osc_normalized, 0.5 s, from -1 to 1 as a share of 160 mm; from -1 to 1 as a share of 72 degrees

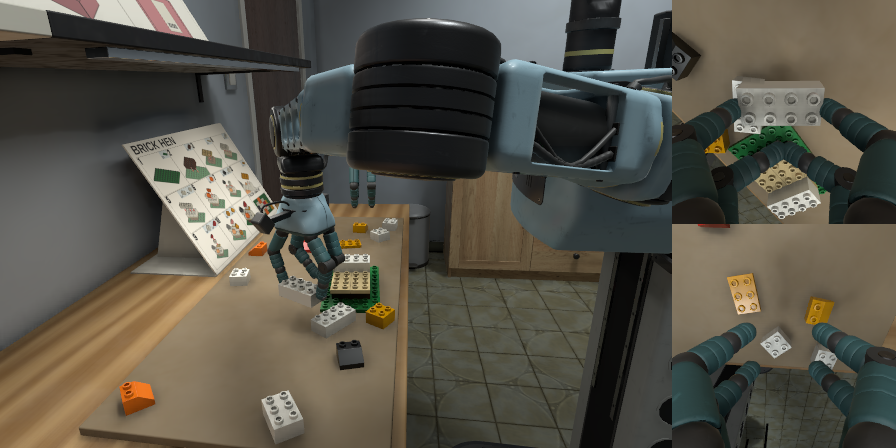R 407 -212 909, 0 0 -100, 12 -99 0, 44, tips 19 -30 131, 19 30 131, -19 30 130, -19 -29 131. L 443 146 879, -1 0 -100, 89 -46 -1, 56, tips 20 33 130, 19 -39 131, -19 -5 123, -19 5 123. Base. Camera 285 691 1157, 19 -93 -32, -98 -19 -4

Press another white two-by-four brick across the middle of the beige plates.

[0.000, 0.000, 0.000, 0.000, 0.000, 0.000, 0.22, 0.000, 0.000, 0.000, 0.000, 0.000, 0.000, 0.000, 0.000, 0.000, 0.000, 0.000, 0.000, -0.098, -0.098, 0.035, 0.002, -0.001, -0.730, 0.27, 0.000, 0.000, 0.000, 0.000, -0.003, 0.006, 0.000, 0.000, 0.000, 0.000, 0.000, 0.000, 0.000, 0.000, 0.000]
